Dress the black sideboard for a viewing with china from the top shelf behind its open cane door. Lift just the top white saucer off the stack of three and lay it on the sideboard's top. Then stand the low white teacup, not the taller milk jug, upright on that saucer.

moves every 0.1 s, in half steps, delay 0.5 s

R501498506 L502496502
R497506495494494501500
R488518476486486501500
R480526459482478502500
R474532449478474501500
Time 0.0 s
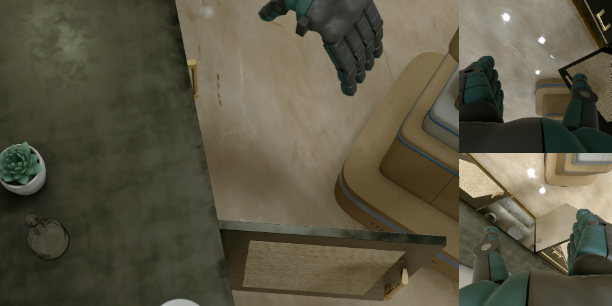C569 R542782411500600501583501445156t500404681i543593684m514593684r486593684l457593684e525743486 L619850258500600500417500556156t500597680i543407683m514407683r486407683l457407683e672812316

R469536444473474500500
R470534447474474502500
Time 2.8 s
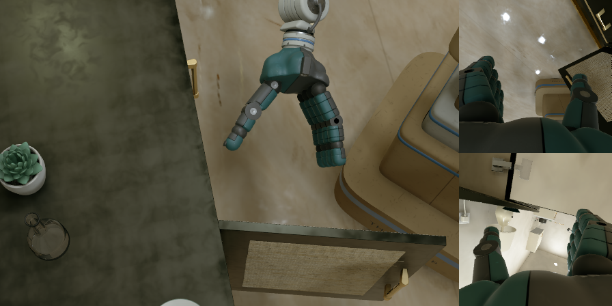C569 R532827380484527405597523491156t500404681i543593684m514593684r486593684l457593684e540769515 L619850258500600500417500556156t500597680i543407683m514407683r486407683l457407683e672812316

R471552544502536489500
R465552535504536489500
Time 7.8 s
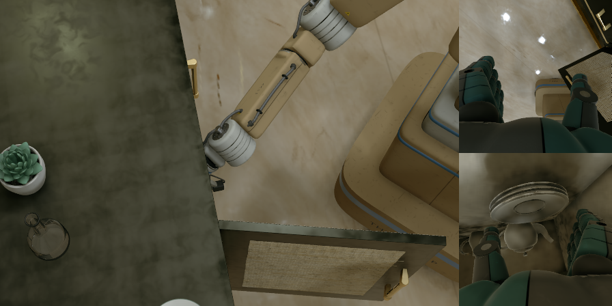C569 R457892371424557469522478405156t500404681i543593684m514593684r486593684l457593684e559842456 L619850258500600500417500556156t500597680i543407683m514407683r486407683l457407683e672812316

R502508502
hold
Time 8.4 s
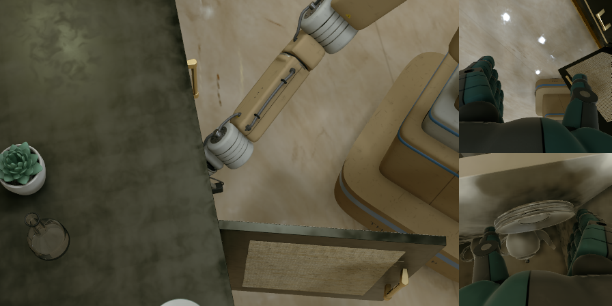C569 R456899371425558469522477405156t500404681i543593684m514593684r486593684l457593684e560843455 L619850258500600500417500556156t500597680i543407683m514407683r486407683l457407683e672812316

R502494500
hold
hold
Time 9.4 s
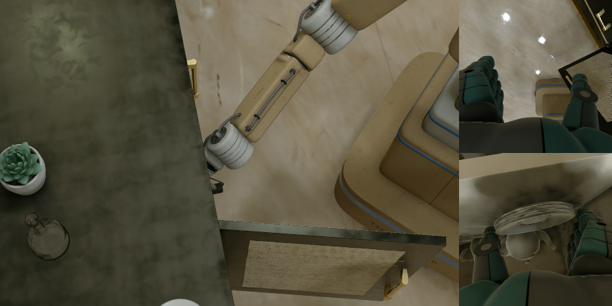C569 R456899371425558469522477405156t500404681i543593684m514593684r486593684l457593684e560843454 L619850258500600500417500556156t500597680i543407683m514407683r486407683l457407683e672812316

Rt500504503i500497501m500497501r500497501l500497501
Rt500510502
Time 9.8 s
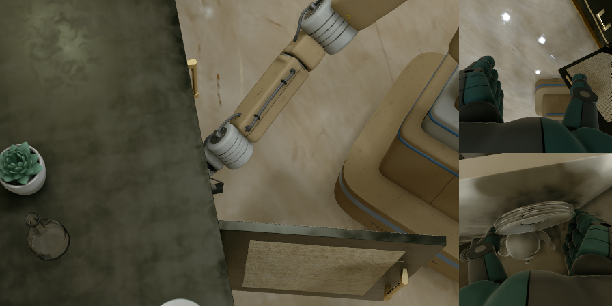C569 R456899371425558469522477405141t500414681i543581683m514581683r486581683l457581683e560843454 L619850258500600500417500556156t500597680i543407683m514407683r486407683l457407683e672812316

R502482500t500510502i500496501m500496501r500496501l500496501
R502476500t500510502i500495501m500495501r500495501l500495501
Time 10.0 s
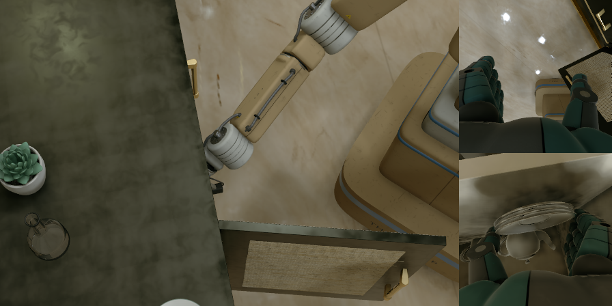C569 R456899371425558469522477405148t500412681i543585684m514585684r486585684l457585684e560843454 L619850258500600500417500556156t500597680i543407683m514407683r486407683l457407683e672812316

R502472502t500511502
R502472502
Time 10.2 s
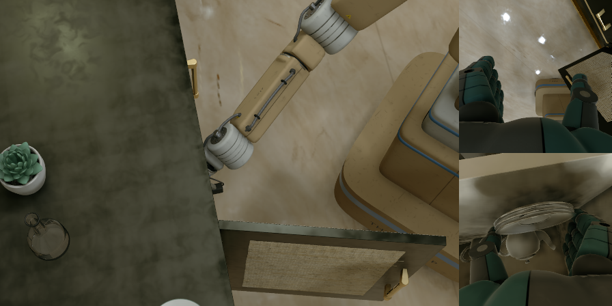C569 R456899371425558469522477405141t500414682i543581684m514581684r486581684l457581684e560843454 L619850258500600500417500556156t500597680i543407683m514407683r486407683l457407683e672812316

R502478500t500512502i500494501m500494501r500494501l500494501
R500486500
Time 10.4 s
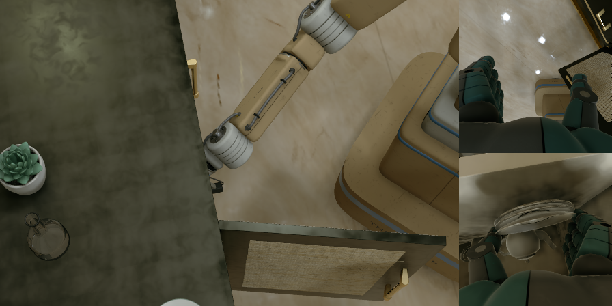C569 R456898372425558469522478405140t500416681i543581684m514581684r486581684l457581684e560842455 L619851258500600500417500556156t500597680i543407683m514407683r486407683l457407683e672812316

R500492502t500514503
hold
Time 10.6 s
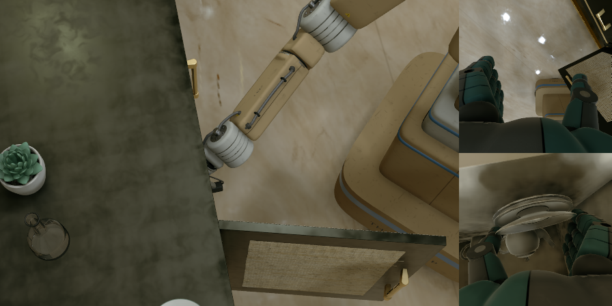C569 R456896372425558469522478405139t500416681i543581684m514581684r486581684l457581684e559842455 L619850258500600500417500556156t500597680i543407683m514407683r486407683l457407683e672812316

Rt500515503i500493501m500493501r500493501l500493501
R514488507498496500500t500516504
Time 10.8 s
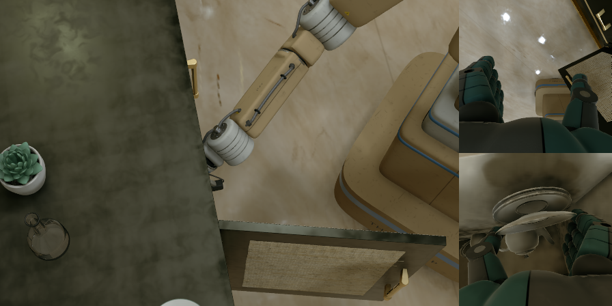C569 R456894371425558469522477405139t500416681i543581684m514581684r486581684l457581684e559842456 L619850258500600500417500556156t500597680i543407683m514407683r486407683l457407683e672812316

R535476517498492500500
R556464530500486500500t500518504i500492502
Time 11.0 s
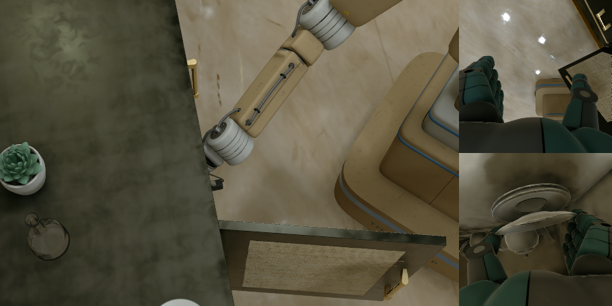C569 R456893371425558469522477405138t500416681i543580684m514580684r486580684l457580684e559842456 L619850258500600500417500556156t500597680i543407683m514407683r486407683l457407683e672812316

R572456537500480500500
R584456543500476500500t500519504m500492502r500492502l500492502
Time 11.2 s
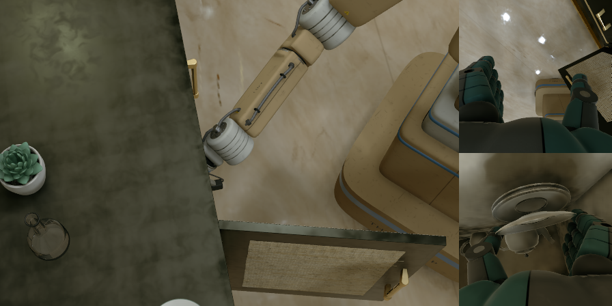C569 R456893372425558469522477405138t500416681i543580684m514580684r486580684l457580684e559842457 L619851258500600500417500556156t500597680i543407683m514407683r486407683l457407683e672812316

R589456541498472500500
R590458535498470500500
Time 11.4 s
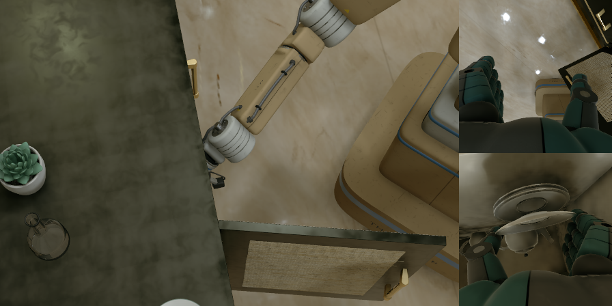C569 R458892373425558467524477406138t500417681i543580683m514580683r486580683l457580683e559842458 L619851258500600500417500556156t500597680i543407683m514407683r486407683l457407683e672812316

R593460528500468500500t500520504i500491502
R595460520500468500500
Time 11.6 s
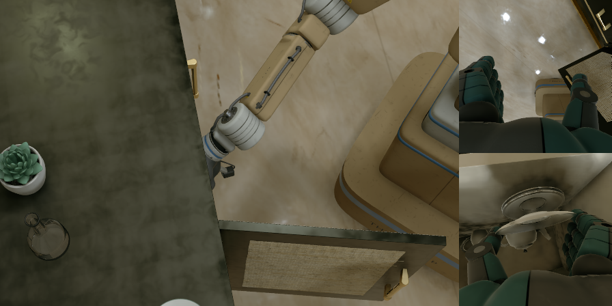C569 R465888376427558463530477407138t500417681i543580683m514580683r486580683l457580683e562843466 L619850258500600500417500556156t500597680i543407683m514407683r486407683l457407683e672812316

R594460509500468500500
R595458495500468500500
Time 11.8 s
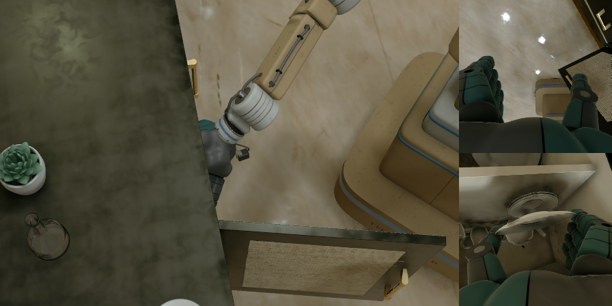C569 R475884380431558456539477411138t500417681i543580683m514580683r486580683l457580683e565842477 L619850258500600500417500556156t500597680i543407683m514407683r486407683l457407683e672812316

R594458479498468498500
R581462469498472498500
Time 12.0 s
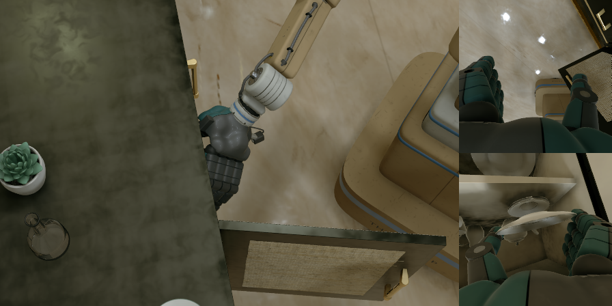C569 R485880384437557448549477416138t500417681i543580684m514580684r486580684l457580684e568839489 L619850258500600500417500555156t500597680i543407683m514407683r486407683l457407683e672812316

R567468468500480500500
R546478475500486498500
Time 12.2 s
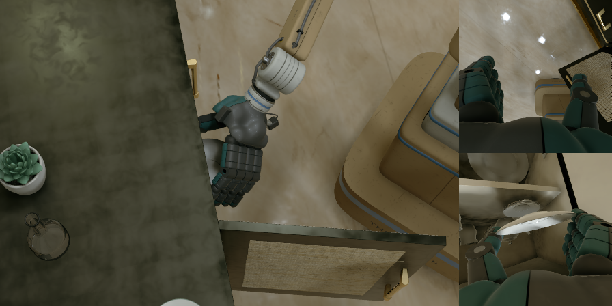C569 R496876385443557441559478422138t500417681i543580684m514580684r486580684l457580684e570835498 L619850258500600500417500556156t500597680i543407683m514407683r486407683l457407683e672812316

R520486487
hold
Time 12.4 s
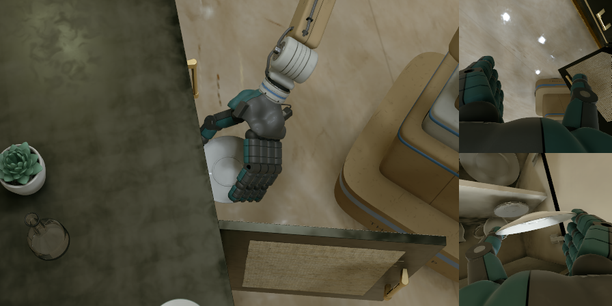C569 R506872384451557435568478430138t500417681i543580684m514580684r486580684l457580684e572833504 L619850258500600500417500556156t500597680i543407683m514407683r486407683l457407683e672812316

hold
hold
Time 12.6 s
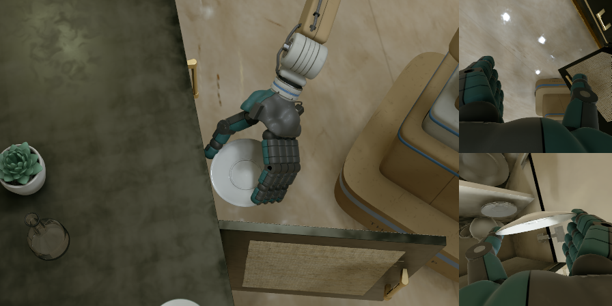C569 R515868381457557430574478436138t500417681i543580684m514580684r486580684l457580684e574833505 L619850258500600500417500556156t500597680i543407683m514407683r486407683l457407683e672812316

hold
hold
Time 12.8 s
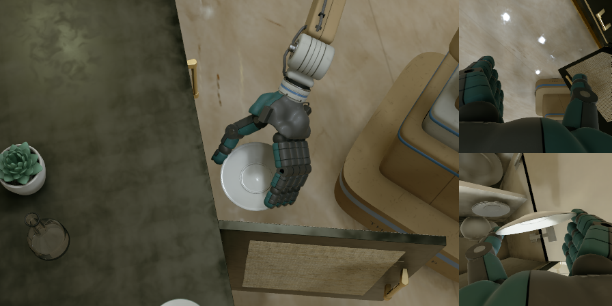C569 R519867379460557428576477439138t500417681i543580684m514580684r486580684l457580684e576834504 L619851258500600500417500556156t500597680i543407683m514407683r486407683l457407683e672812316

R504498499
hold
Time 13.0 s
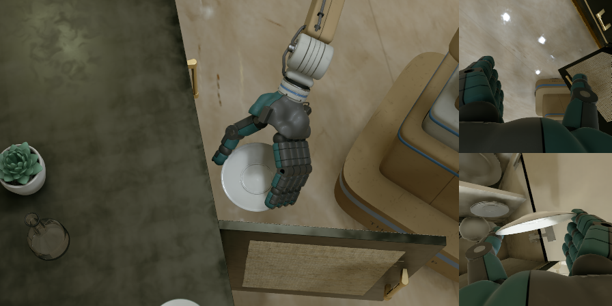C569 R519867378460557428576477440138t500417681i543580684m514580684r486580684l457580684e575834504 L619850258500600500417500556156t500597680i543407683m514407683r486407683l457407683e672812316

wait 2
R500490502 L502492502
R500476500e500490492 L502476500e496474499
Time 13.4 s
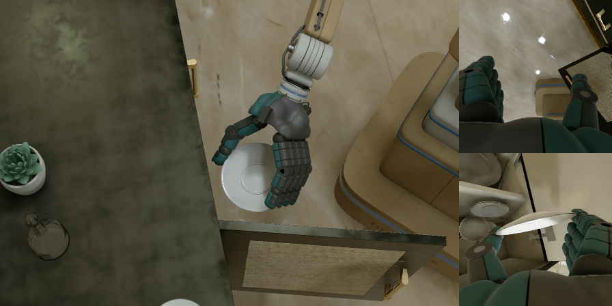C569 R519867378461557428576477440138t500417681i543580684m514580684r486580684l457580684e575834504 L619850258500600500417500556156t500597680i543407683m514407683r486407683l457407683e672812316

R502458500e506476488 L502458500e494452501
R502446500e504466489 L502444502e495440503
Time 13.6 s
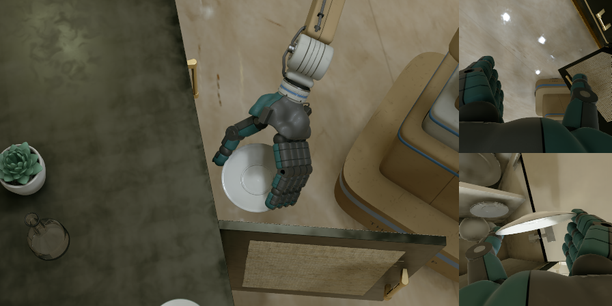C569 R519867378461557428576477440138t500417681i543580684m514580684r486580684l457580684e576834503 L619850258500600500417500556156t500597680i543407683m514407683r486407683l457407683e672812316

R502444502500500500500e498464492 L503446503e494442501
R502450502e500466492 L502452502e494446501
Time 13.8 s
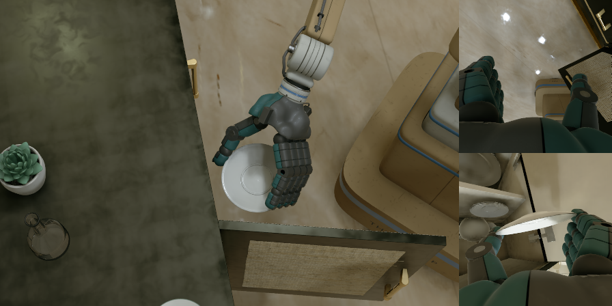C569 R519867378461557428576477440138t500417681i543580684m514580684r486580684l457580684e576834503 L619850258500600500417500556156t500597680i543407683m514407683r486407683l457407683e672812316

R502456502e504470491 L502458500e495448503
R502460502e506470488 L502462502e495450503
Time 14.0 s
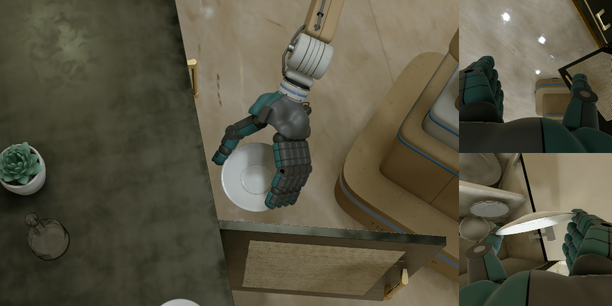C569 R519865378461557428576477440138t500417681i543580684m514580684r486580684l457580684e575833504 L619849258500600500417500555156t500597680i543407683m514407683r486407683l457407683e672810316

R502468502e511474487 L502470502e495452505
R502484502e511486487 Le495468505
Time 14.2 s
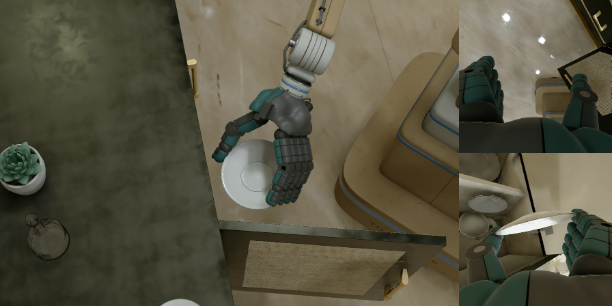C569 R519859378460557428576477440138t500417681i543580684m514580684r486580684l457580684e576829503 L619842258500600500417500556156t500597680i543407683m514407683r486407683l457407683e672804316

R502494502e506498488
L503500503
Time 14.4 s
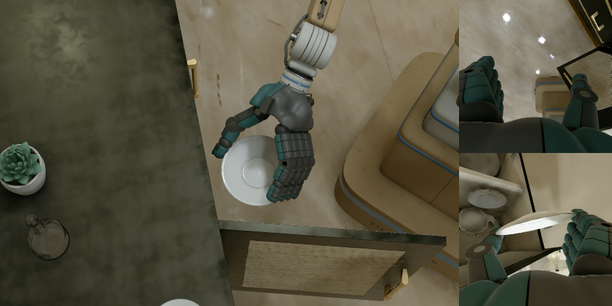C569 R519854378460557428576477440138t500417681i543580684m514580684r486580684l457580684e575824503 L619837258500600500417500555156t500597680i543407683m514407683r486407683l457407683e671798317

hold
hold
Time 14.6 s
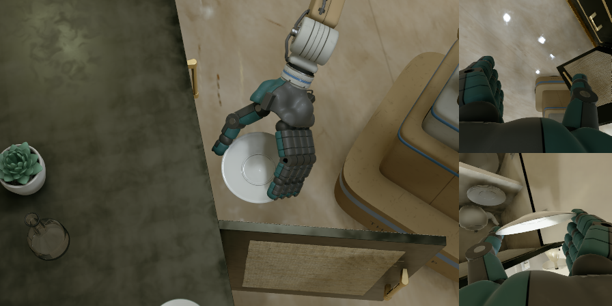C569 R519850378460557428576477440138t500417681i543580684m514580684r486580684l457580684e576820503 L619833258500600500417500555156t500597680i543407683m514407683r486407683l457407683e671793317

R505464495
R508434488502502502500
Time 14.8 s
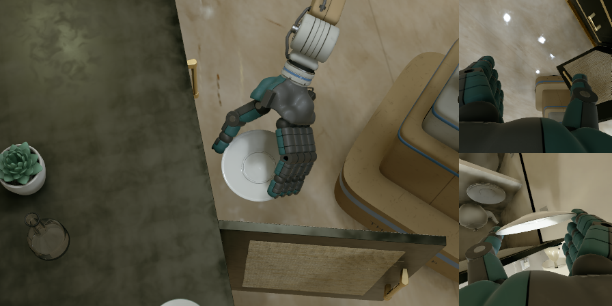C569 R519848378460557428576477440138t500417681i543580684m514580684r486580684l457580684e578818502 L619831258500600500417500556156t500597680i543407683m514407683r486407683l457407683e671789318

R510410479502504502500
R509398475500506500500
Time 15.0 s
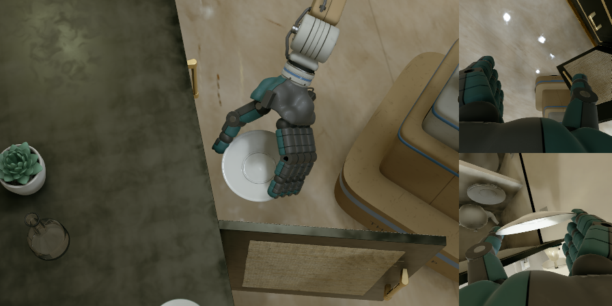C569 R519849378460557428576477440138t500417681i543580684m514580684r486580684l457580684e578818502 L619832258500600500417500556156t500597680i543407683m514407683r486407683l457407683e671790318

R491396469500506500500
R470406466500508500500
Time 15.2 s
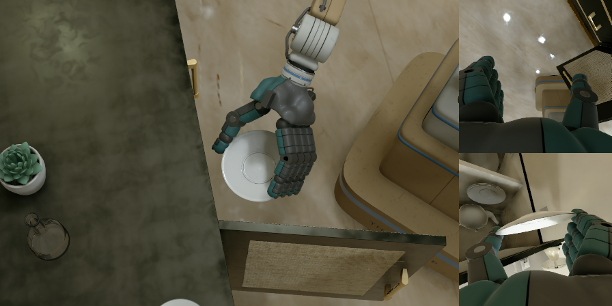C569 R519848378460557428576477440138t500417681i543580684m514580684r486580684l457580684e578818502 L619832258500600500417500556156t500597680i543407683m514407683r486407683l457407683e671790318

R441426464500508500500
R418448465500508502500
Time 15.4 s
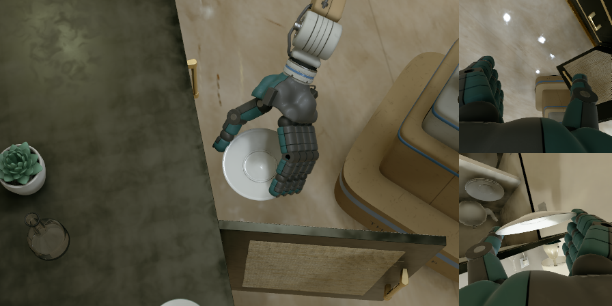C569 R519842377460557429576478439138t500417681i543580684m514580684r486580684l457580684e575817502 L619832258500600500417500555156t500597680i543407683m514407683r486407683l457407683e671790318

R407466468498508502500
R403476471498508500500
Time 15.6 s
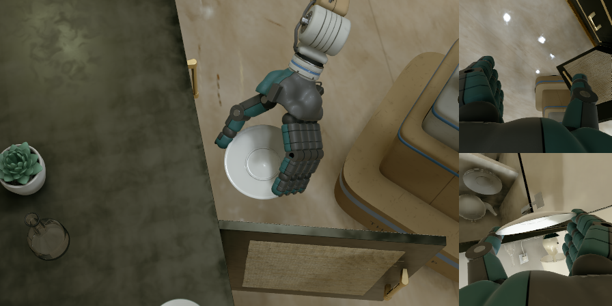C569 R520831374458557430575478437138t500417681i543580684m514580684r486580684l457580684e568815499 L619832258500600500417500555156t500597680i543407683m514407683r486407683l457407683e671790318

R400486476500506500500
R398492476500506502500
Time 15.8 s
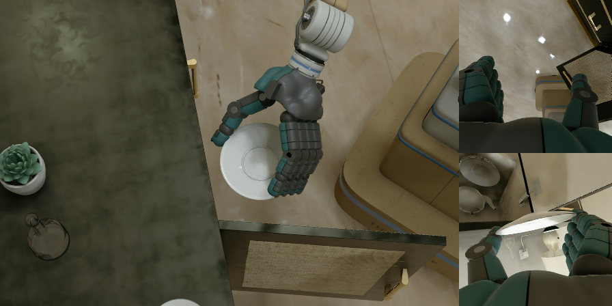C569 R517821370456558431573478435138t500417681i543580684m514580684r486580684l457580684e558811494 L619832258500600500417500556156t500597680i543407683m514407683r486407683l457407683e671790318

R399500478500506502500
R402506477498506502500
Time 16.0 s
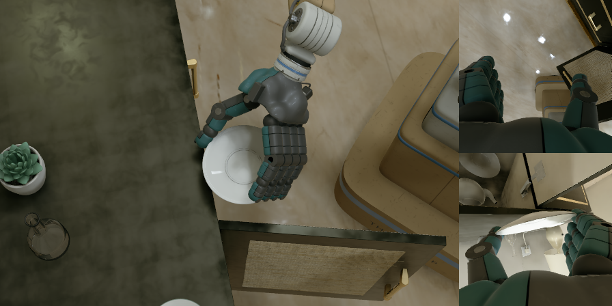C569 R508816366454558433571478433138t500417681i543580684m514580684r486580684l457580684e549806488 L619832258500600500417500556156t500597680i543407683m514407683r486407683l457407683e671790318

R411514479498506502500
R427520484500506502500
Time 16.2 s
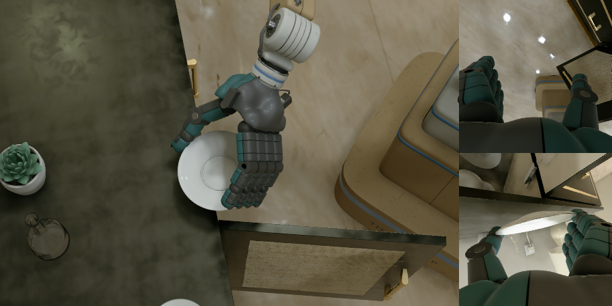C569 R497814363452558434568477431138t500417681i543580684m514580684r486580684l457580684e543803484 L619832258500600500417500556156t500597680i543407683m514407683r486407683l457407683e671790318

R455528490
R481530496
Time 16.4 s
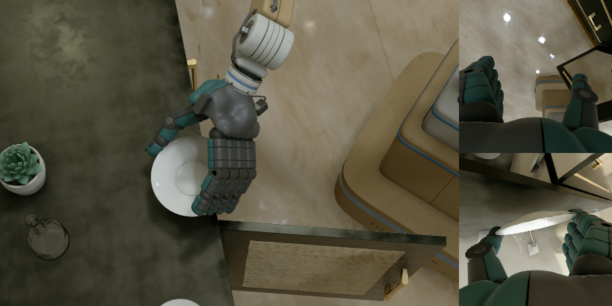C569 R485813360451558435567478429138t500417681i543580684m514580684r486580684l457580684e539800479 L619832258500600500417500555156t500597680i543407683m514407683r486407683l457407683e672790318

R496526501
R502518502
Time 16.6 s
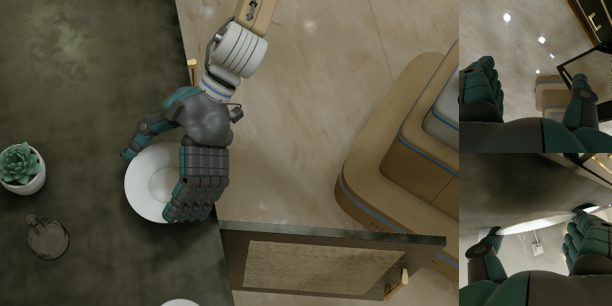C569 R473814357449558436565478428138t500417681i543580684m514580684r486580684l457580684e537800474 L619832258500600500417500555156t500597680i543407683m514407683r486407683l457407683e672790318

R502512502500502500500
R502506502
